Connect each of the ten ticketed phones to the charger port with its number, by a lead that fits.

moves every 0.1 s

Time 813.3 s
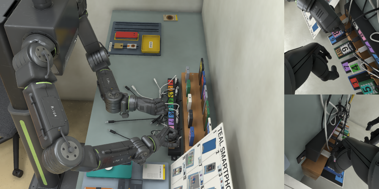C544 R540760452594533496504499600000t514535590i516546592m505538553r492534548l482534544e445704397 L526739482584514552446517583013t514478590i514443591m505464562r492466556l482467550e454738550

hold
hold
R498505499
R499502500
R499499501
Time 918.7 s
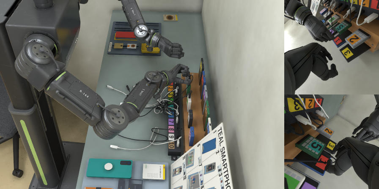C544 R555738519597525495505501600009t514524590i514555591m505536562r492534555l482533548e476710434 L549727551598514513487500599006t514474590i515447592m505463562r491466555l482468550e471683626

R490497500l500500501
R482495500l500500501
R474493500
R475493500
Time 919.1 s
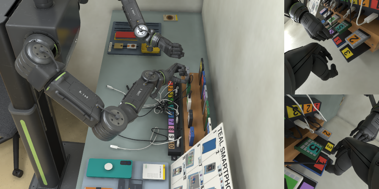C544 R550737519597525496504501600009t514525590i515555591m505536562r492534555l481534549e475710432 L549727551598514513487500599006t514474590i515447592m505463562r491466555l482468550e471684626

R483495500l501500501
Rl501499501
hold
hold
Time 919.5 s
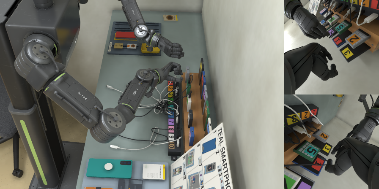C544 R546736520597525495505501600009t514525590i515555591m505536562r492534555l482533550e474710431 L549727551598514513487500599006t514474590i515447592m505463562r491466555l482468550e471684626

hold
R493499497502501504500 L496497503
R487498495505503509500 L492496508
R480498493508506514500 L489494514
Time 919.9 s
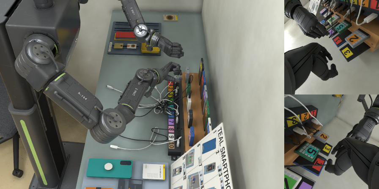C544 R545736519596529495506499600009t514525590i515555591m505536562r492534555l482533550e474710430 L548726552598514513487500599006t514474590i515447592m505463562r491466555l482468550e470683627

R476498493509507518500e499494490 L488494519
R474500492510508520500e499494490 L489494524
R474500491510508521500 L492495528
R473502491511508521500 L497497530
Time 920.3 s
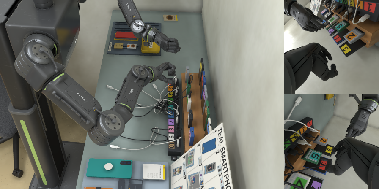C544 R537736516587549491515491598009t514525590i515554591m505536562r492534555l482533550e473709426 L544725559598514513487500599006t514474590i515447592m505463562r491466555l482468550e463680631

R473503491511508521500t500499500i500501500 L503500531500500499500
R473504490511508521500 L508502528
R474505490510508521500 L510504524
R474507490510508521500 L512504518
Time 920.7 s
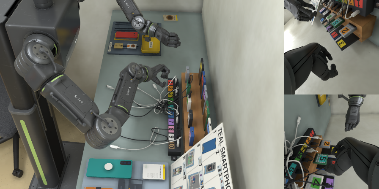C544 R528738513572569491527484595010t514524590i515555591m505537562r492534555l482533550e471709423 L546725568598514512487500599006t514474590i515447592m505463562r491466555l482468550e458679634

R474508491510508521500 L511505514
R474509490510508521500 L507503509
R474510490511508520500 L503501504
R474512490511508521500
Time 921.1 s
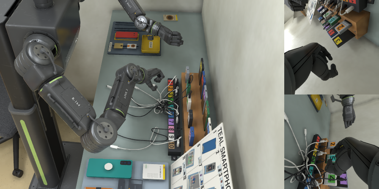C544 R519742511552585495540481590010t514524590i515556591m505537562r492534555l482533550e467710420 L549727572598514512487500599006t514474590i515447592m505463562r491466555l482468550e458679634

R474513490511509521500
R474514490510508521500
R475516489510508521500
R474517490510508521500
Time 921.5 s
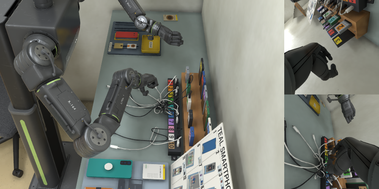C544 R511746508533594500551482584010t514524590i515556591m505537562r492534555l482533550e462712416 L550726572598514513487500599006t514474590i515447592m505463562r491466555l482468550e458679634

R474519489511508521500e484501487
R474520490511508521500
R475521489511508521500
R475523489510508521500
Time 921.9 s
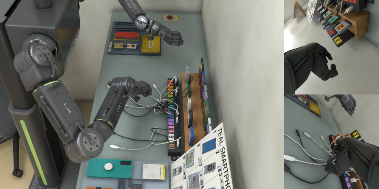C544 R502753505510599510562486577010t514524590i515556591m505537562r492534555l482533550e457713411 L550726572598514513487500599006t514474590i515447592m505463562r491466555l482468550e458679634

R474524489510508521500
R474526489510508521500
R474526490511508520500
R477525490509508518500
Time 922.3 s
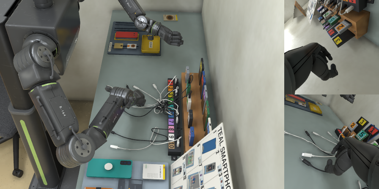C544 R494761502488597521572493570010t514524590i515556591m505537562r492534555l482533550e450714408 L550726572598514513487500599006t514474590i515447592m505463562r491466555l482468550e458679634

R481521492508506515500
R488514494505504510500
hold
hold
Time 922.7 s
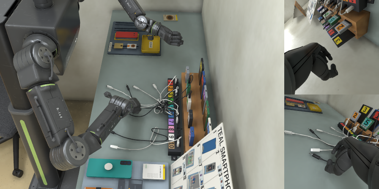C544 R487767500474592531577500564010t514524590i515556591m505537562r492534555l482533550e447714406 L550726572598514513487500599006t514474590i515447592m505463562r491466555l482468550e458679634

hold
hold
R499499500
hold
hold
L499499499
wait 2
R492501507t500502500i500498500
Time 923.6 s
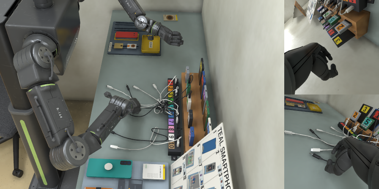C544 R487767500474592531577500564010t514524590i515555591m505537562r492534555l482533550e447714406 L550726572598514513487500599006t514474590i515447592m505463562r491466555l482468550e458679634

R485504514i500498499m500500499
R480509518i500498500m501500500
R481513517t501500500i500499500m501500500
R487516511t500502499i500497499m500500499r500500499l500500499
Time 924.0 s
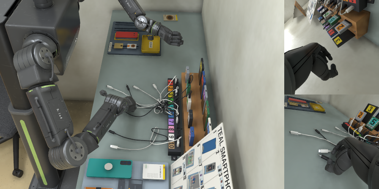C544 R482770505474592531577500564007t514526590i515554591m506536562r492534555l482533550e445718409 L550726572598514513487500599006t514474590i515447592m505463562r491466555l482468550e458679634

R493516506t500501500i500499500m499500500r500499500l500500501
R497513501t500501499i500498499r500500499l500501500 L499499499
R499510500t500500501i500499501m500500501r500500501l500500501
Rt500499500i500499500r500501500
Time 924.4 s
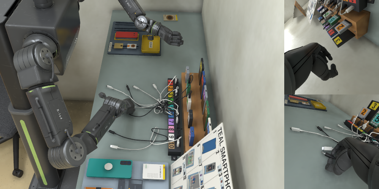C544 R481775506474592531577500564005t515527590i515552591m505536562r492534555l482533550e443721411 L550726572598514513487500599006t514474590i515447592m505463562r491466555l482468550e458679634

Rt500503499i500497499m500500499r500500499l500500499
R499501499t500499500i500500501m500500501r500501500l501500500
Rt500502500i500498500m500500499r500500499l500500499
Rt500504499i500496499m500500497r500500497l500500498
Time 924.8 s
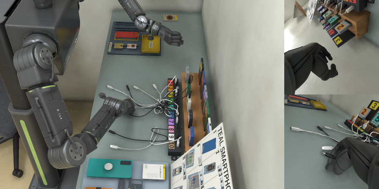C544 R481775506474592531577500564003t515528589i515550591m505536562r492534555l482533550e443721411 L550726572598514513487500599006t514474590i515447592m505463562r491466555l482468550e458679634

Rm500500497r500500497l500500498
Rt500504499m500500497l501500498
Ri500497499m500500497r500500498l501501498
Rr500500498
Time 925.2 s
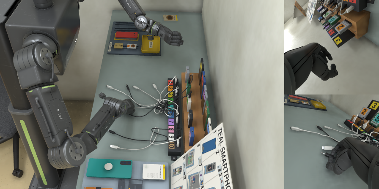C544 R481775506474592531577500564000t515530589i515548590m505536557r492534551l483534547e443721411 L550726572598514513487500599006t514474590i515447592m505463562r491466555l482468550e458679634

Rt500503499m500500497r500500498l500500498
Ri500496499r500500498l500500498
Rt500504499i501495499m500500498r500500498
R499497500t500506497i501494497m500501498r500501498l500500498
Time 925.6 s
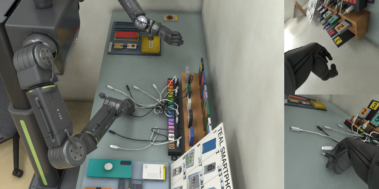C544 R481775506474592531577500564000t515530589i516548591m505536555r492534549l482534545e443721411 L550726572598514513487500599006t514474590i515447592m505463562r491466555l482468550e458679634

R499493500t501507497i501494497l500501498
R499487500t501507498
R499482500t501504499i501496498m500501499r499501499
R500474500500500499500t500503499i500497499
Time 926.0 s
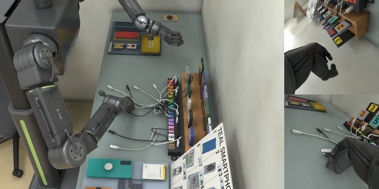C544 R481772506474592531577500564000t515531590i515548591m505537553r492535548l482535543e444720410 L550726572598514513487500599006t514474590i515447592m505463562r491466555l482468550e458679634

R501467501499499497500m500500501r500501500l500500501
R506462506497497492500e515493501
R511462512494494487500r500500501
R516467516491492483500
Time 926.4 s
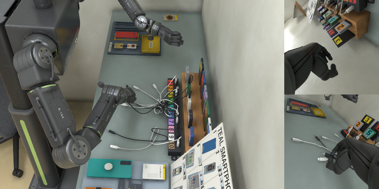C544 R483761508480594528575497566000t515531590i515548591m505537554r492536548l482535544e447718410 L549726572598514513487500599006t514474590i515447592m505463562r491466555l482468550e458679634

R518474518490491481500
R518479518490491480500
R518482518490491479500
R518483518490491479500
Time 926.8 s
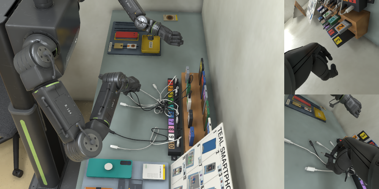C544 R491753514502599514565488575000t515531590i515548591m505537554r491535549l482535544e456719417 L550726572598514513487500599006t514474590i515447592m505463562r491466555l482468550e458679634

R518483518490491479500
R518483518490491479500
R518483518490491479500
R518483518490491479500
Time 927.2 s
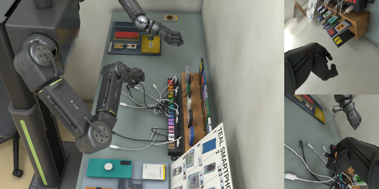C544 R497748519522598505555484582000t515530590i515548591m505537554r491535549l482535544e463718424 L550726572598514513487500599006t514474590i515447592m505463562r491466555l482468550e458679634

R517484518490491480500
R517484518490491480500
R518484517490492480500e521490520
R518484517490492479500e521488519
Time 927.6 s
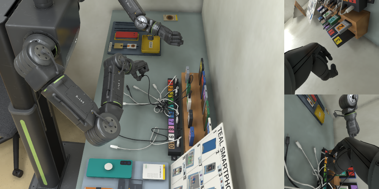C544 R504742526546589497541482590000t515530590i515548591m505537554r491535549l482535544e470716431 L550726572598514513487500599006t514474590i515447592m505463562r491466555l482468550e458679634

R518484517490491479500e520488519
R518485517490491479500e518488518
R519485517490491479500e516488517
R520485516490491480500e516487517
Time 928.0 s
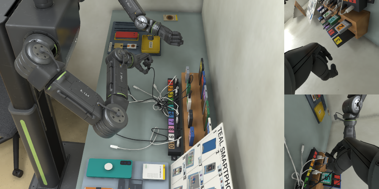C544 R511737531563577493529484594000t515531590i515548591m505537554r491535549l482535544e476712437 L550726572598514513487500599006t514474590i515447592m505463562r491466555l482468550e458679634

R522486516490491480500
R526487516490491480500
R531488516490491479500i501496498
R538490516490491479500
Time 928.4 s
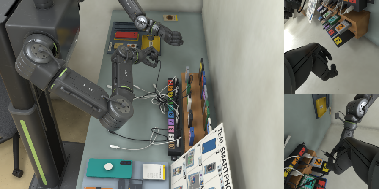C544 R521732538582557493515491599000t515530590i515548591m505537554r491535549l482535544e480708442 L550726572598514513487500599006t514474590i515447592m505463562r491466555l482468550e458679634

R545492514490491480500
R553497511491492483500t501504498i501495497m500500499r500500499
R557500507493494486500t501505498i501494497l500500499e512483514
R543501504496496491500t500506497i501494496r500501499
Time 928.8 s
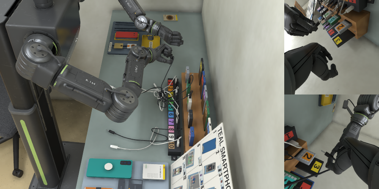C544 R539731542592540495506499600000t516530590i516547591m505537553r491535548l482535544e484703447 L550726572598514513487500599006t514474590i515447592m505463562r491466555l482468550e458679634

R524501501t500507497i501493496r500501499
Rt500508496
Rt500506498i501495498
Rt500503499i501497499
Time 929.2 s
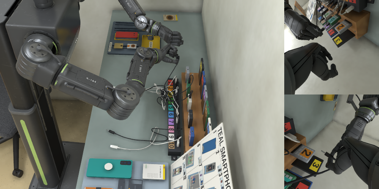C544 R543731542593537496504500600000t516531590i515548591m505537553r492536547l481535543e486701449 L549726572598514513487500599006t514474590i515447592m505463562r491466555l482468550e458679634

hold
Rm500500501r500499501l501500501
hold
hold
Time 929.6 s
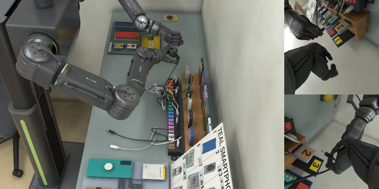C544 R543731542593538496504500600000t516530590i516548592m505537554r492535548l482535544e486702449 L550726572598514513487500599006t514474590i515447592m505463562r491466555l482468550e458679634

R514503498
R528506498
R535507498
R530506498t499504498i500496498
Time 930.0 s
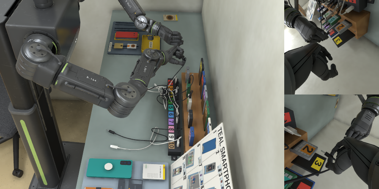C544 R550733542593538496505500600000t516530590i516548592m505537554r492535548l482535544e486701451 L549726572598514513487500599006t514474590i515447592m505463562r491466555l482468550e458679634

R518503498t499505498i500495497
R508501498t499504498i500496498m500500499r500501499
hold
Rm500500501r499500500
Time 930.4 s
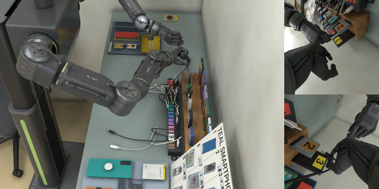C544 R555734542593538496504500600000t515530590i515548592m505537554r492536548l482535544e486701452 L550726572598514513487500599006t514474590i515447592m505463562r491466555l482468550e458679634

Rm500500501r500499501
hold
hold
hold
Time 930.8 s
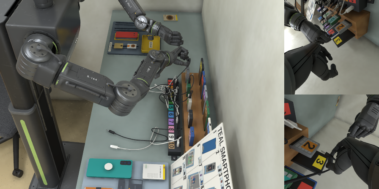C544 R555734542593538496504500600000t515530590i515548592m505537554r492535549l482535544e486701452 L550726572598514513487500599006t514474590i515447592m505463562r491466555l482468550e458679634

hold
hold
hold
hold
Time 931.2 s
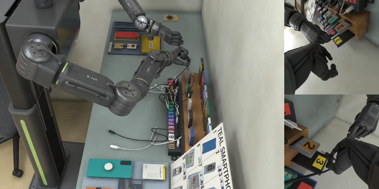C544 R555734542593538496504500600000t515530590i515548592m505537554r492535549l482535544e486701452 L550726572598514513487500599006t514474590i515447592m505463562r491466555l482468550e458679634

hold
hold
R499499499499500498500
R499500499498500497500
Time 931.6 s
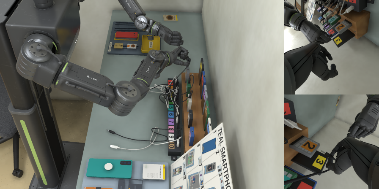C544 R555734542593537496504500600000t515530590i515548592m505537554r492535549l482535544e486701452 L550726572598514513487500599006t514474590i515447592m505463562r491466555l482468550e458679634

R500501499497499495500
R500502499496500494500
R500503498496500494500
R500503498497500495500
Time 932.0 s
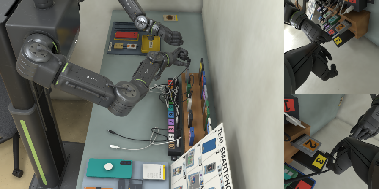C544 R555735541595531495504504600000t515530590i515548592m505537554r492535549l482535544e486702453 L550726572598514513487500599006t514474590i515447592m505463562r491466555l482468550e458679634

R500504498
R499504499499500498500
R499503499
hold
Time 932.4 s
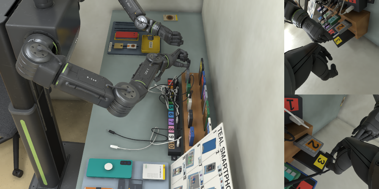C544 R555736541596529494504505600000t515530590i515548592m505537554r492535549l482535544e485703453 L550726572598514513487500599006t514474590i515447592m505463562r491466555l482468550e458679634

hold
hold
hold
hold
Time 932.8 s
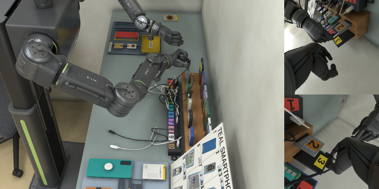C544 R555736541596529494504505600000t515530590i515548592m505537554r492535549l482535544e485704453 L550726572598514513487500599006t514474590i515447592m505463562r491466555l482468550e458679634

R499500499
hold
R498501499501500500500
R498501499
R498502499
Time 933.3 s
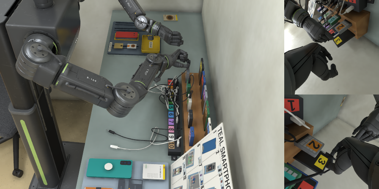C544 R555737541596529494504505600000t515530590i515548592m505537554r492535549l482535544e485704453 L550726572598514513487500599006t514474590i515447592m505463562r491466555l482468550e458679634

R499502499
R499502499
R499501499
R499501499
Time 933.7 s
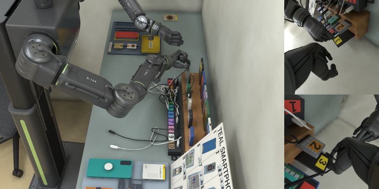C544 R555738541596529494504505600000t515531590i515548592m505537554r492535549l482535544e484705454 L550726572598514513487500599006t514474590i515447592m505463562r491466555l482468550e458679634

R499500499
hold
hold
Rt500507497i501493496m500500501r500500501l500500501
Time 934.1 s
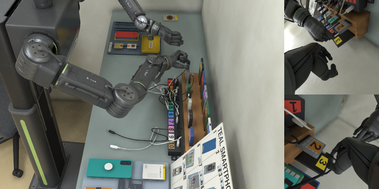C544 R555738541596529494504505600000t515531590i515548592m505537554r492535549l482535544e484705454 L550726572598514513487500599006t514474590i515447592m505463562r491466555l482468550e458679634

R500500499t501511495i502489494
Rt502514493i503487492m500500499r500501499l500500499
R500502499
R499503498t502515491i502485490
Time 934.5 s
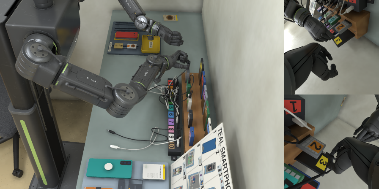C544 R556738541596529494504505600000t515532590i515548592m505537554r492536548l482535544e484705454 L550726572598514513487500599006t514474590i515447592m505463562r491466555l482468550e458679634

R499503498t502513492i503486491m500500499r500500499
R499504498t503516490i504484489
R499505497t503519488i504481487
R499505497t504521485i505479484
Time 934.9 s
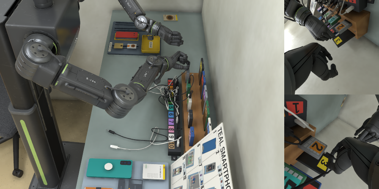C544 R555739541596529495504504600000t514532590i515548592m505537553r492536548l482534543e484706454 L549726572598514513487500599006t514474590i515447592m505463562r491466555l482468550e458679634

R499504497t504523483i506477481
R499505497t505525480i507475478r500501499
R499505497t505526479i507475477
R500506496t505526478
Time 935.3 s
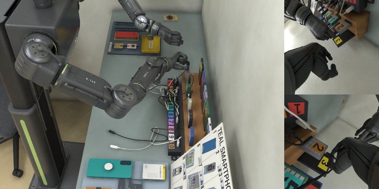C544 R555740541596529495504504600000t514533590i515549592m505537553r492537547l482535543e483706454 L549726572598514513487500599006t514474590i515447592m505463562r491466555l482468550e458679634

R500506496i507474476
R500507496
R499507496
R499508496
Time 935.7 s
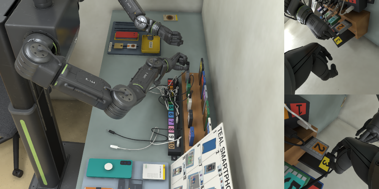C544 R555741541596528495504504600000t512535589i515550592m505537553r492537547l482535543e483707454 L549726572598514513487500599006t514474590i515447592m505463562r491466555l482468550e458679634

R500508496
R500508496
hold
hold
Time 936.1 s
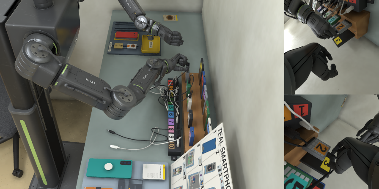C544 R555742540596529495504504600000t512535589i515550592m505537553r492537547l482535543e483708454 L549726572598514513487500599006t514474590i515447592m505463562r491466555l482468550e458679634

hold
R499502497
R500500498
R500498499
R499497500
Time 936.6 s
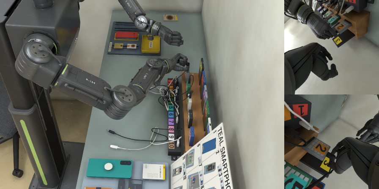C544 R556742540596529495504504600000t512535589i515550592m505537553r492537547l482535543e483708454 L550726572598514513487500599006t514474590i515447592m505463562r491466555l482468550e458679634

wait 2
R499499499
R499500499t507523480i507473477l500501500
Rt505517487i505478485m500500502r500499501l500500501
Rt503503497i502492495m500500505r500498505l500499503
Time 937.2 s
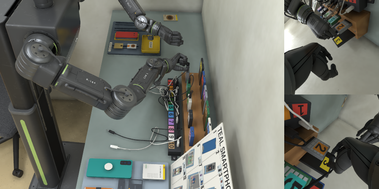C544 R556741541596529494504504600000t513534589i515549592m505537554r492536547l482535543e483707454 L550726572598514513487500599006t514474590i515447592m505463562r491466555l482468550e458679634

Rt501492501i499504500m500501506l500499504
Rt501490502i499506500m500500505l500499503
Rt501490502i499506500m500500504
Rt500494501m500500502r500500502l500500501
